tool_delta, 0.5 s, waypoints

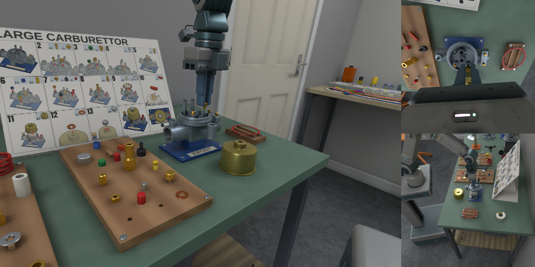R 17 129 564, 0 100 0, 68 0 74, 11. Camera 243, 3 36 93, 100 -7 0

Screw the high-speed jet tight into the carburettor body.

R500500508500500500497
